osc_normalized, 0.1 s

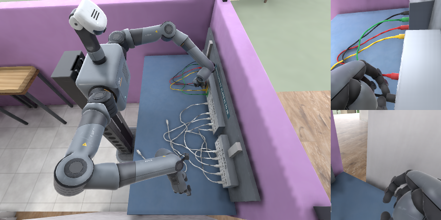R 438 -482 145, 41 10 -91, 9 -99 -7, 6, tips 17 31 108, 25 62 109, 6 44 75, -13 40 66. L 622 210 72, 41 -7 -91, 54 -78 31, 0, tips 13 -43 106, 25 -57 111, 6 -45 64, -14 -43 57. Base. Camera 362 -570 984, -3 53 -85, 100 -1 -4

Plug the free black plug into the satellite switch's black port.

[0.000, 0.000, 0.000, 0.000, 0.000, 0.000, 0.88, 0.000, 0.000, 0.000, 0.000, 0.000, 0.000, 0.000, 0.000, 0.000, 0.000, 0.000, 0.000, -0.001, 0.008, 0.006, 0.000, 0.000, 0.000, 0.99, 0.000, 0.000, 0.000, 0.000, 0.000, 0.000, 0.000, 0.000, 0.000, 0.000, 0.000, 0.000, 0.000, 0.000, 0.000]
